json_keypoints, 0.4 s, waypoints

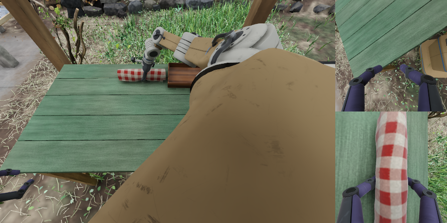R 501 -579 831, 42 -5 -91, 46 -85 26, 54, tips 0 -35 146, 0 36 147. L 508 105 920, 22 -47 -86, -97 0 -25, 40, tips 0 29 146, 0 -28 147. Base. Head -62 56. Camera 52 -65 1425, 26 -48 -84, -88 -47 0
{"right": {"points": [450.8, -572.8, 939.5, 483.8, -547.4, 821.0, 518.1, -610.6, 840.4], "thumb": [0.0, -34.9, 145.7], "index": [0.0, 36.2, 146.6]}, "left": {"points": [481.9, 161.4, 1023.0, 479.1, 105.1, 912.9, 537.2, 105.1, 927.7], "thumb": [0.0, 28.7, 146.0], "index": [0.0, -28.0, 146.7]}, "base": [0.0, 0.0, 0.000], "head": [-1.077, 0.986]}

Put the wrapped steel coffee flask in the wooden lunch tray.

{"right": {"points": [444.6, -576.7, 971.2, 481.0, -557.4, 854.5, 508.6, -608.3, 870.2], "thumb": [0.0, -1.9, 134.2], "index": [0.0, -11.6, 125.9]}, "left": {"points": [481.9, 161.8, 1022.8, 479.0, 105.3, 912.8, 537.2, 105.4, 927.7], "thumb": [0.0, 29.0, 145.9], "index": [0.0, -28.4, 146.6]}, "base": [-0.2, -0.2, 0.000], "head": [-1.075, 0.986]}
